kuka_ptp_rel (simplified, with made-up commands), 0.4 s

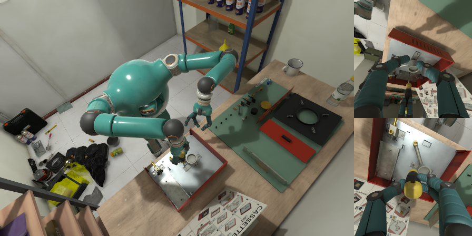R joints 150 45 -112 74 -47 85 109, 543 -70 203, 0 -1 -100, -49 87 -1, 22, tips 0 -21 144, 12 17 146, -12 20 146. L joints 110 70 -57 114 -76 83 98, 473 101 167, 17 -32 -93, 90 44 2, 42, tips 0 15 146, 12 -15 147, -12 -74 146. Torso joints 411. Base. Camera 836 -185 972, -50 24 -83, 60 79 -13

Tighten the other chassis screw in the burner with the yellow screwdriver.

R: PTP_REL {A1 -4.16, A2 0.93, A3 7.50, A4 -1.16, A5 -4.86, A6 4.02, A7 -44.50}
R: GRIP(7.1)
L: PTP_REL {A1 0.12, A2 0.09, A3 0.09, A4 0.07, A5 0.08, A6 0.07, A7 0.04}
L: GRIP(42.7)
